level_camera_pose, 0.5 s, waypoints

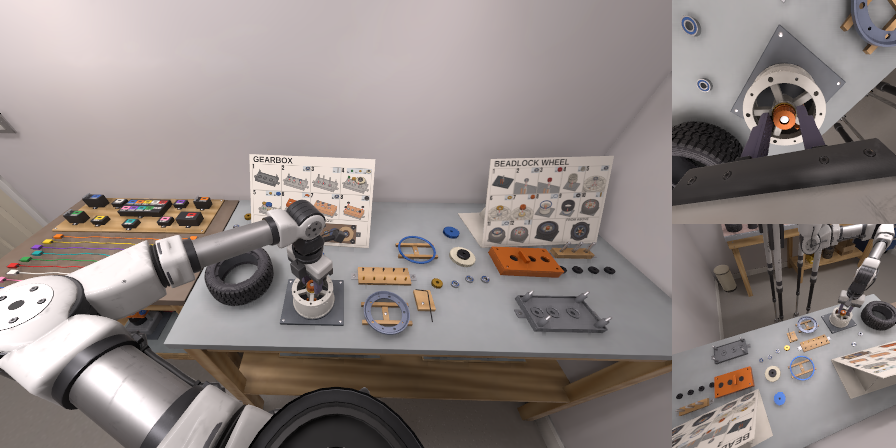R -63 538 363, 0 100 0, 74 0 -68, 35. Base. Head 0 42. Camera 626, 0 67 74, 100 0 0
R484634341500600500574500432035 B500500500 E500500

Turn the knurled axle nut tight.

R484634341500600500574500432021
